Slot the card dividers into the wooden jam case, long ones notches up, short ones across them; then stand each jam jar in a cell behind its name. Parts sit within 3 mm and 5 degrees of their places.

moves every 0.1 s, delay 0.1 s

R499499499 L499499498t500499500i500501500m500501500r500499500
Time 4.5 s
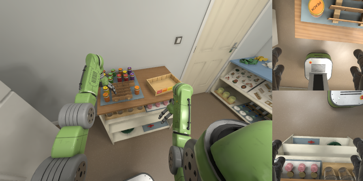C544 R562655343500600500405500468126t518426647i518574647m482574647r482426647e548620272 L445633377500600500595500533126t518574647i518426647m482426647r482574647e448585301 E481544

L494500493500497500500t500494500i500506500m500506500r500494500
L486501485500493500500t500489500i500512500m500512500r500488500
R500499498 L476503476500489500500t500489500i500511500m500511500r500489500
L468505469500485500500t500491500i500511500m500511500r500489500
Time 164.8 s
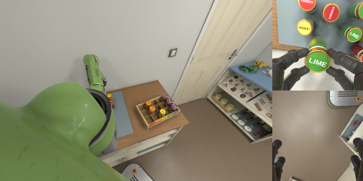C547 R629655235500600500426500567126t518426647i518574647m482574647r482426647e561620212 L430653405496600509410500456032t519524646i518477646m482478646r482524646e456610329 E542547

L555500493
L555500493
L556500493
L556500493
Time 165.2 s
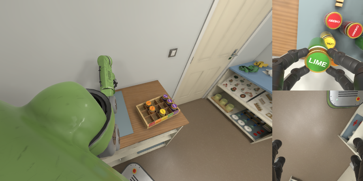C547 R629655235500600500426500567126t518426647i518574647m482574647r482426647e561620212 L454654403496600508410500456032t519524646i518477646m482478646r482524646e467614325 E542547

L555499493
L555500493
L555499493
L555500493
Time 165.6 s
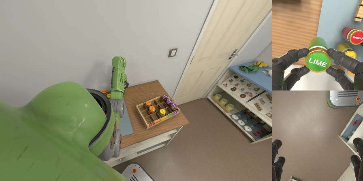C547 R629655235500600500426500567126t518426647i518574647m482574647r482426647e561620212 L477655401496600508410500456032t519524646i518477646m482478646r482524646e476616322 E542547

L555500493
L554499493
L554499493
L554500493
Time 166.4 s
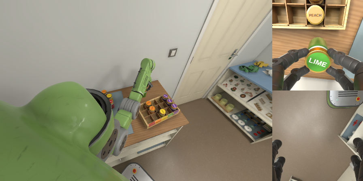C547 R629655235500600500426500567126t518426647i518574647m482574647r482426647e561620212 L524656396495600508410499456032t519524646i518477646m482478646r482524646e496616324 E542547

L554499493
L554500493
L552500493
L544499494
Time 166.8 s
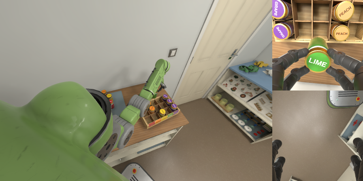C547 R629655235500600500426500567126t518426647i518574647m482574647r482426647e560620212 L547657394495600508410499456032t519524646i518477646m482478646r482524646e508613327 E542547

L533498495
L518498497
hold
hold
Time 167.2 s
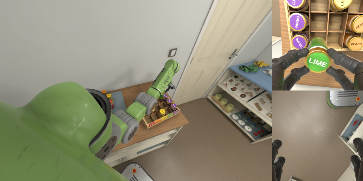C547 R629655235500600500426500567126t518426647i518574647m482574647r482426647e560620212 L557657393496600508410499457032t519524646i518477646m482478646r482524646e513610327 E542547

L498498500
Le498489499
Le498489499
hold
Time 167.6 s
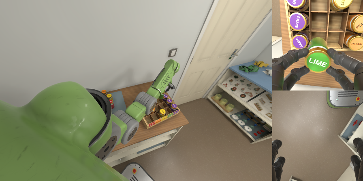C547 R629655235500600500426500567126t518426647i518574647m482574647r482426647e561620212 L557657393496600508410500457032t519524646i518477646m482478646r482524646e513609327 E542547

hold
L498507498500500499500
L497516498499500499500
L497524498499500499500
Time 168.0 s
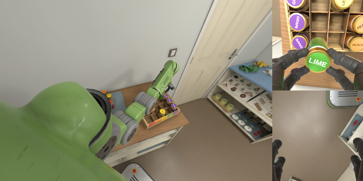C547 R629655235500600500426500567126t518426647i518574647m482574647r482426647e560620212 L556661393497600507410500457032t519524646i518477646m482478646r482524646e513611327 E542547

L499525499
L499526498i501524491m501522492r501477492
L499523499
L499525498
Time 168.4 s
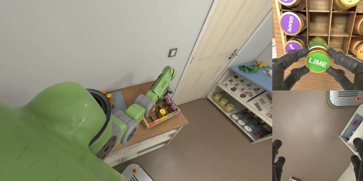C547 R629655235500600500426500567126t518426647i518574647m482574647r482426647e560620212 L556672393497600507410500457032t519524646i518477646m482478646r482523646e512615326 E542547

L499525499
L499520499
L499511499
L499505498
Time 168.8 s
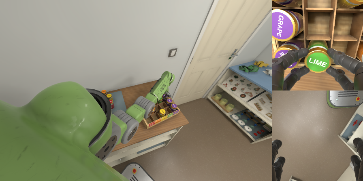C547 R629655235500600500426500567126t518426647i518574647m482574647r482426647e560620212 L556681393497600507410501457032t519524646i518477646m482478646r482523646e512618326 E542547

Lt499487495i501519493m501517494r501482494
Lt500496499i500507499m500506499r500494499
Lt500501500i500499500m500499500r500501500
Lt500501500i500499500m500499500r500501500
L499500499t500501500i500499500m500499500r500501500
Lt500502500i500499500m500499500r500501500
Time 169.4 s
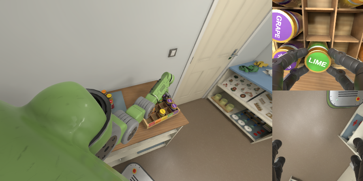C547 R629655235500600500426500567126t518426647i518574647m482574647r482426647e561620212 L556681393498600507410501457036t519526646i518474647m482475646r482526646e512618326 E542547

Lr500501500
hold
hold
Lt500499500i500499499m500500499
hold
hold
L498500499
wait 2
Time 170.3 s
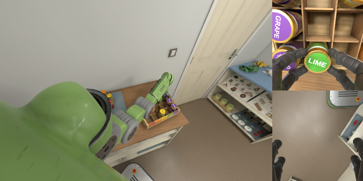C547 R629655235500600500426500567126t518426647i518574647m482574647r482426647e561620213 L556682393498600507410501457038t519527646i518473646m482474646r482527646e512618326 E542547

Li500499501m500501500
hold
L499492500
L499478500
L489472499t500504500i500496500m500496501r500504500
L472477498m500495501
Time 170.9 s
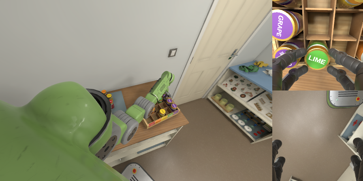C547 R629655235500600500426500567126t518426647i518574647m482574647r482426647e560620212 L556676393498600507410501457039t519527646i518472647m482474646r482527646e510618325 E542547

L456487497499501500500t499504500r500504500
L447494498m500497500
L444499498
L444501498498501501500
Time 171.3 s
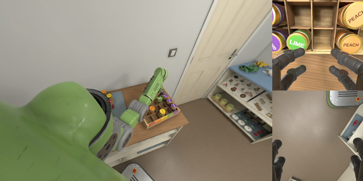C547 R629655235500600500426500567126t518426647i518574647m482574647r482426647e561620213 L537671392499600507409502458047t518532647i518469647m482469647r482531646e499623321 E542547

L444502498
L445502498
L444502498499501500500
L444501498
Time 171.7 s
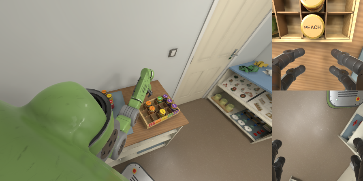C547 R629655235500600500426500567126t518426647i518574647m482574647r482426647e561620212 L514672391499600506409501459047t518532647i518469647m482469646r482531646e488627317 E542547

L444501498
L444501498499501501500
L445501497
L445501497
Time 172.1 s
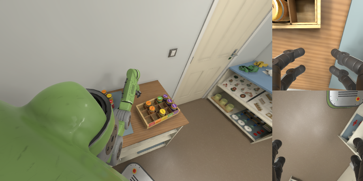C547 R629655235500600500426500567126t518426647i518574647m482574647r482426647e561620213 L491673391499600505408501460047t518532647i518469647m482469646r482531646e479629313 E542547

L445501498499500500500
L445501498498501500500
L445501497
L445501497
